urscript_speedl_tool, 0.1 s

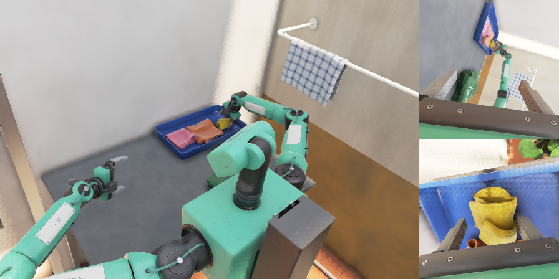R 180 1061 1560, -26 91 31, 58 41 -70, 82. L -239 848 864, 45 31 84, 10 -95 30, 110. Base. Camera 1100, 5 61 79, 100 -9 0

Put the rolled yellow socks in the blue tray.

speedl(in_tool([-0.002, 0.005, -0.020, 0.00, 0.00, 0.00]), a=5) # right
rq_move(65) # right
speedl(in_tool([0.000, 0.000, 0.000, 0.00, 0.00, 0.00]), a=5) # left
rq_move(0) # left
set_base([0.000, 0.000, 0.00])
